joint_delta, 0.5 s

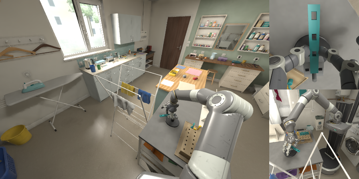R joints 35 47 37 92 -49 57 -13, 670 -85 991, 6 2 -100, 97 22 7, 13, tips 0 -19 175, 30 95 176, 0 17 177, -30 94 176. Torso joints 853. Base. Camera 27 169 1739, 80 12 -58, 14 -99 0

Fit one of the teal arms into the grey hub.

R518524509490517495475487t500529485i500500500m500456473r500500500 B500500500
